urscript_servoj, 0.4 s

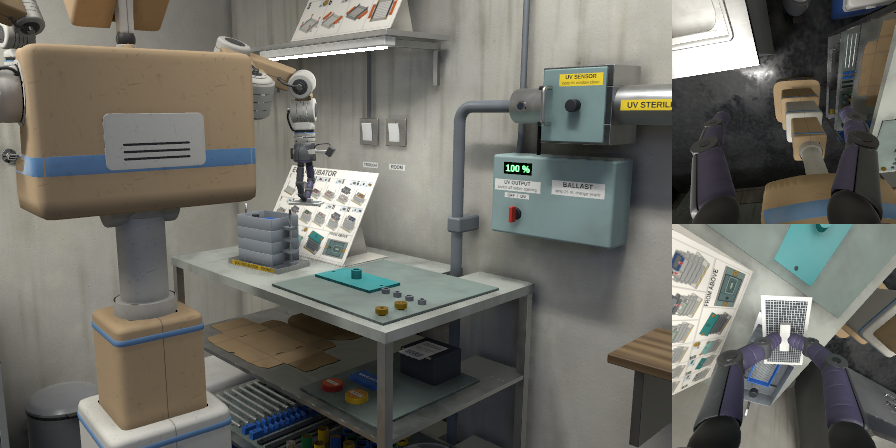R joints 114 11 99 120 67 13 14, 223 -541 219, -1 0 -100, -56 83 0, 7, tips 0 -11 146, 0 12 146. L joints 142 1 -128 82 -61 55 -103, 431 124 398, 1 0 -100, -1 -100 0, 126, tips 0 75 146, 0 -74 147. Torso joints 636. Base. Camera -1263 429 458, 80 -58 -18, -59 -81 -1
servoj([1.9812, 0.1887, 1.7325, 2.1025, 1.1611, 0.2186, 0.2383]) # right
rq_move(242) # right
set_thumb([0.000, -0.011, 0.146]) # right
set_index([0.000, 0.012, 0.146]) # right
servoj([2.4708, 0.0184, -2.2425, 1.4251, -1.0734, 0.9539, -1.8054]) # left
rq_move(0) # left
set_thumb([0.000, 0.075, 0.146]) # left
set_index([0.000, -0.074, 0.147]) # left
set_torso([0.636])
set_base([0.000, 0.000, 0.0000])

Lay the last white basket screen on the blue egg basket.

servoj([1.9820, 0.0574, 1.9082, 1.8487, 1.1193, 0.2859, 0.9101]) # right
rq_move(255) # right
set_thumb([0.000, 0.000, 0.141]) # right
set_index([0.000, -0.005, 0.139]) # right
servoj([2.4706, 0.0178, -2.2415, 1.4249, -1.0740, 0.9550, -1.8041]) # left
